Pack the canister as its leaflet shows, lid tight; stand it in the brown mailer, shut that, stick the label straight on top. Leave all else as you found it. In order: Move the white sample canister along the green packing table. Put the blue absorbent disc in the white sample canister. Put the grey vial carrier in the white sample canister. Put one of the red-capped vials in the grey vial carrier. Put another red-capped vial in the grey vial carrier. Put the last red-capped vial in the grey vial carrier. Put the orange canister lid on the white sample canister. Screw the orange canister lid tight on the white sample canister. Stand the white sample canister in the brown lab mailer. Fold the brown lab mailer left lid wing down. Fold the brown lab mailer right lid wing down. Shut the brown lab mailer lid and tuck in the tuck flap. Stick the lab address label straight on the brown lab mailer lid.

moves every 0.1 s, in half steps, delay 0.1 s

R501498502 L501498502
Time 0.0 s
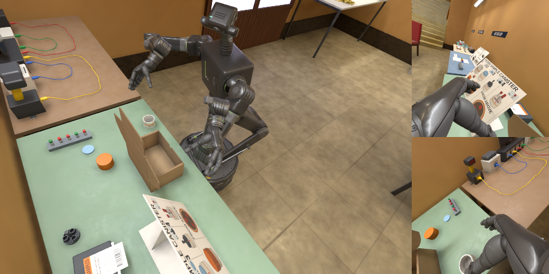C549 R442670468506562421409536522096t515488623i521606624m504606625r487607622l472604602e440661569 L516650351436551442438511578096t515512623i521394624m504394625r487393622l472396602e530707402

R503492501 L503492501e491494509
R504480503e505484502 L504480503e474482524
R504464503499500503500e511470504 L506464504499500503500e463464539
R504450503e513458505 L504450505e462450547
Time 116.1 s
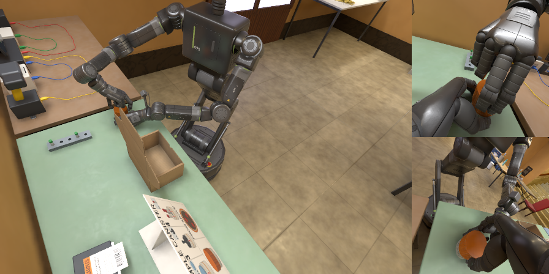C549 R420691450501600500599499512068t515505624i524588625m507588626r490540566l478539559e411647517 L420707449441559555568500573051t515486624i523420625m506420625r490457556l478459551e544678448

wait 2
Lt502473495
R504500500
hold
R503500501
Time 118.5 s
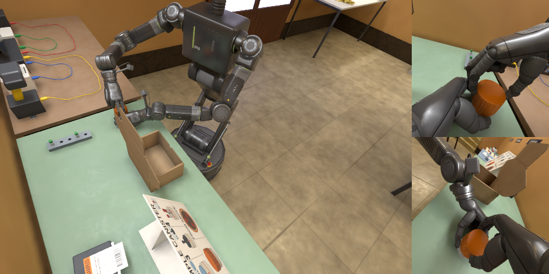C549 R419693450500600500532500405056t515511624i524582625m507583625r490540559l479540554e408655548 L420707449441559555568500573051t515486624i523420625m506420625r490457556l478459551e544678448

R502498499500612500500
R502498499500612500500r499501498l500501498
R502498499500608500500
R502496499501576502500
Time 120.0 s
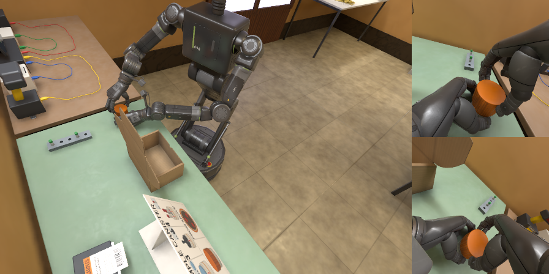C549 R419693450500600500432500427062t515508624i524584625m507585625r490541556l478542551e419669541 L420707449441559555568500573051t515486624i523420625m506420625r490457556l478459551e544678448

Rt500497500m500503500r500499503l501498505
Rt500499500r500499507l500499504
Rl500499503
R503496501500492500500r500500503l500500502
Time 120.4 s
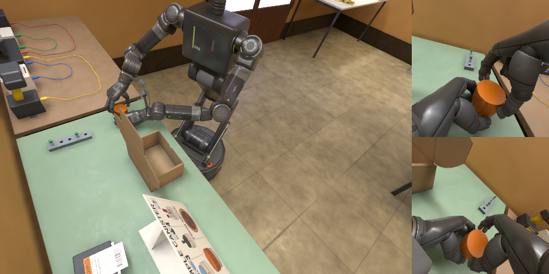C549 R419693450500600500432500427068t515505624i524588625m507588625r490540561l478540555e419669541 L420707449441559555568500573051t515486624i523420625m506420625r490457556l478459551e544678448

R503490501500478500500r500500502
R503486501500454500500r500500502l501500502
R502490499500422500500
R503496501500400500500r500500502l500500502
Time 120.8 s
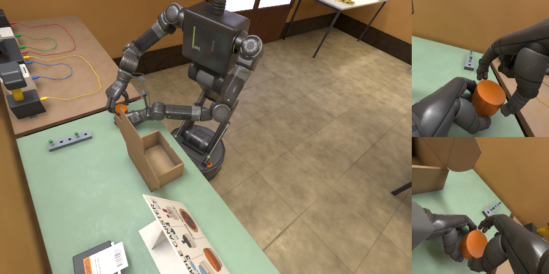C549 R420691450500600500449500414068t515505624i524588625m507588625r490540564l478540557e417667544 L420707449441559555568500573051t515486624i523420625m506420625r490457556l478459551e544678448

R501498502500390500500l500500502
R502496499500390500500
R502496499499388498500
R502496499499388498500l501499501
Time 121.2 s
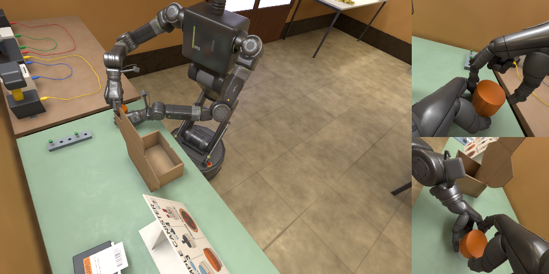C549 R419691450499600501521501402068t515505624i524588625m507588625r490540566l478540559e410657549 L420707449441559555568500573051t515486624i523420625m506420625r490457556l478459551e544678448

R502498499499388498500
R504496498499386498500
R504498498500388500500
R504496498500388500500
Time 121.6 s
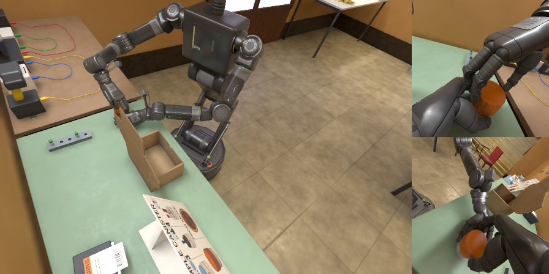C549 R419691450500600500583500444068t515505624i524588625m507588625r490540566l479539560e408653537 L420707449441559555568500573051t515486624i523420625m506420625r490457556l478459551e544678448

R503496501500388500500
R503496501500408500500
R503496501500446500500
hold
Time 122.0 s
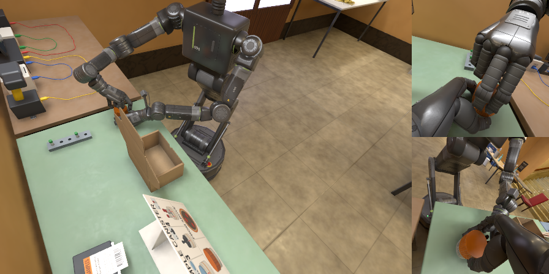C549 R420691449501600500600499509068t515505624i524588625m507588625r490540566l479539560e411648518 L420707449441559555568500573051t515486624i523420625m506420625r490457556l478459551e544678448

hold
hold
R503508501t500503500i500497500m500498500
R503514501t500505500i500495500m500495500 Lt502466491i499517497m500517496
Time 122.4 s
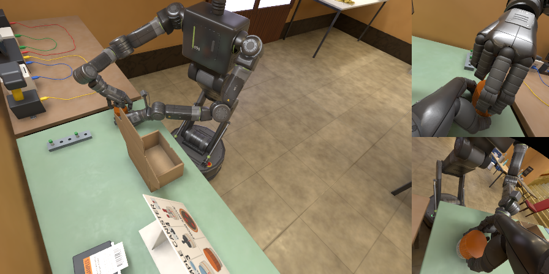C549 R419691450500600500599500512068t515505624i524588625m507588625r490540566l479539560e412647516 L420707449441559555568500573051t515486624i523420625m506420625r490457556l478459551e544678448

R503512501t500505500i500495500 Lt503464490i499518497
R502502499499500503500t500505500i500495500m500495500
R503498501t500499500i500499500m500495500 Lm499518496
R501498502500502500500t500507500i499496500m500497499l500500499
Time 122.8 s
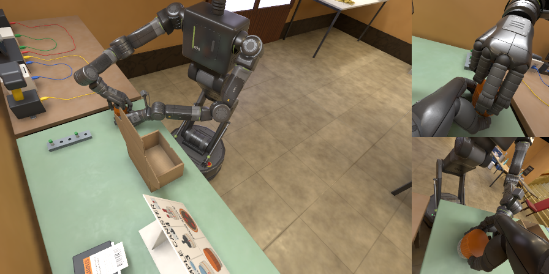C549 R419693450500600500599500512060t515509624i524583625m507584625r490540566l479539560e412648516 L420707449441559555568500573051t515486624i524420625m507420625r490457556l478459551e544678448

R501498502500516500500t501522498i499490499m499491498r500500497l500500498
R500500500500534500500t502536493i498484498m499485496l501500497
R503500501500566500500t503537492i498482498m499483496r500500497
R503500501500592500500t503537491i498480497m500481495r500500497l501501497
